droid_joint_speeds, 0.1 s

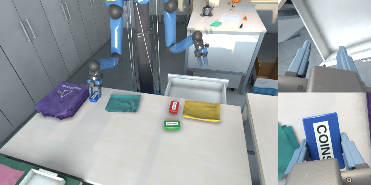R joints 27 12 103 1 -93 -3, 528 -441 880, 35 -16 -93, -41 -91 0, 57. L joints 33 -3 136 6 -103 -97, 415 401 957, 46 17 -87, -81 -33 -49, 50. Torso joints 667. Base. Camera 1588 -155 1713, -78 3 -63, 10 99 -8

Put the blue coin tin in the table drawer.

[-0.22, -0.16, 0.28, -0.08, -0.12, 0.20, 0.46, 0.00, 0.00, 0.00, 0.00, 0.00, 0.00, 0.47, 0.000, 0.000, 0.000, 0.00]
